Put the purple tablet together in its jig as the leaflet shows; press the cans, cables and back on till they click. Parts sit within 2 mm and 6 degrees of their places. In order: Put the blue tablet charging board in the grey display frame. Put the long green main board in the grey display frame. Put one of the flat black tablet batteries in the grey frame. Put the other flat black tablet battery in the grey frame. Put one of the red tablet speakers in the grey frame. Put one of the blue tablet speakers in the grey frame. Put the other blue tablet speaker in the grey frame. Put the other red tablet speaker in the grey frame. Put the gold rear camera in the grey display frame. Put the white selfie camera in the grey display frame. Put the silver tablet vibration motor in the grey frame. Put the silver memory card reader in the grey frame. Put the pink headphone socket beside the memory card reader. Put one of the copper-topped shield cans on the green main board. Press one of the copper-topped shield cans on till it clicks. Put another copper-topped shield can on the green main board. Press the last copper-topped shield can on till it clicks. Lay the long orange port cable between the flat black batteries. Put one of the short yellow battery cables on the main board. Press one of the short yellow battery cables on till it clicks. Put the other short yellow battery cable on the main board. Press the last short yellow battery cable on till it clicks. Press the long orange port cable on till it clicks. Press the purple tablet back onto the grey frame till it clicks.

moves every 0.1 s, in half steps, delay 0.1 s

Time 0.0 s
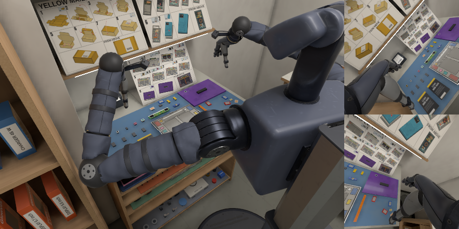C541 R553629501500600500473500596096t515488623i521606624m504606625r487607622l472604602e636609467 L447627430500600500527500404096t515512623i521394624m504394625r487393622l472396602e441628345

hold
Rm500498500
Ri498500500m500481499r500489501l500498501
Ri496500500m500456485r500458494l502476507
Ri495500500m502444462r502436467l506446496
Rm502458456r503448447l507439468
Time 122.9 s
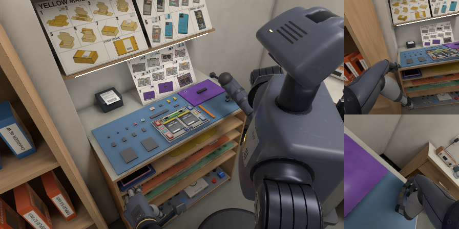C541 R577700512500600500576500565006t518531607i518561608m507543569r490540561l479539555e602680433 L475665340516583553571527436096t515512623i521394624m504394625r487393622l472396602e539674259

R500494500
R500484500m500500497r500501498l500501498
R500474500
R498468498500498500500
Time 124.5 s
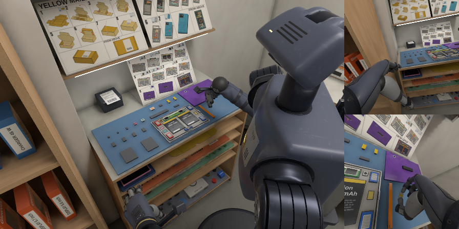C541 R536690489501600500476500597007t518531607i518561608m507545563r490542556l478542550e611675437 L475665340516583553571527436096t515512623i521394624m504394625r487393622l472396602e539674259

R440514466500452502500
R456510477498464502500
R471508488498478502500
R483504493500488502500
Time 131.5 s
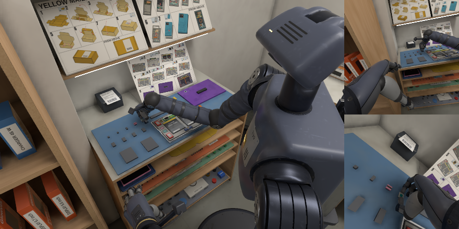C541 R453699472500600500443500582004t518533606i519559608m507544572r490540563l479539557e544674445 L475665340516583553571527436096t515512623i521394624m504394625r487393622l472396602e539674259

Rt500505498i501494497m500500497r500500497
Rm500500497r500500497l501501498
Rm500500497r500500497l500501498
R500500500
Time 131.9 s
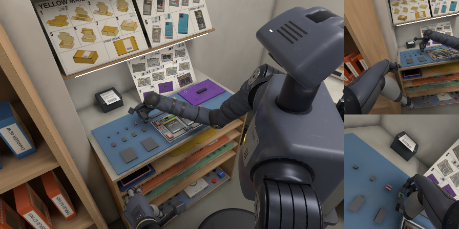C541 R453699472500600500443500582004t518533606i519559608m507544568r491540560l479540554e544674445 L475665340516583553571527436096t515512623i521394624m504394625r487393622l472396602e539674259

R500494500m500500497r499501498l500500498
R500486500
R500480500
R504480498m500501498r500501499l500501499
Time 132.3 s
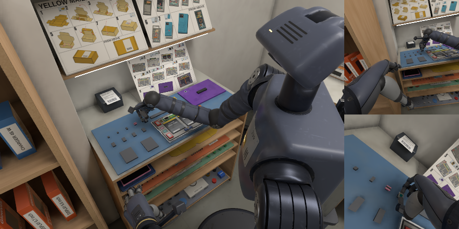C541 R453696472500600500443500582004t518533607i519559608m507544565r490540558l479540552e544674445 L475666340516583553571527436096t515512623i521394624m504394625r487393622l472396602e539674259

R523478484
R544478467e530512500
R565482449r500501499l500501499e548520495
R578490440e557526486
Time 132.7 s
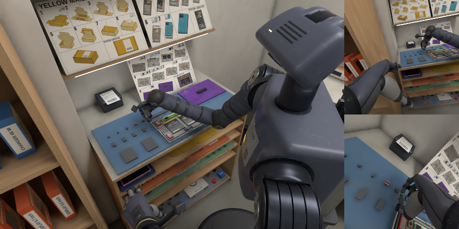C541 R462692465500600500443499582004t518533607i519559608m507545563r490541557l478541551e550677445 L475666340516583553571527436096t515512623i521394624m504394625r487393622l472396602e539674259

R582500436e565526479
R580508436r500501499e567524477
R567512447e557518480
R548514463
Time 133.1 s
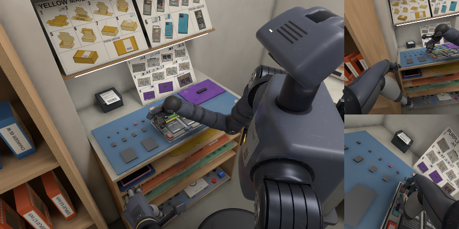C541 R477692453499600501443499582004t518533607i519559608m507545563r490542556l478542551e561681441 L475666340516583553571527436096t515512623i521394624m504394625r487393622l472396602e539674259

R529510478
R515506487
hold
hold
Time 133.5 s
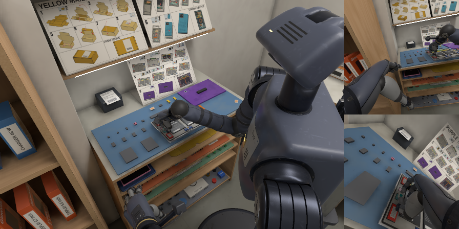C541 R483694449500600500443500582004t518533607i519559608m507545563r490543556l478542551e568683439 L475665340516583553571527436096t515512623i521394624m504394625r487393622l472396602e539674259

hold
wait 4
R502508500500504500500
R502514500500508500500
R502514498
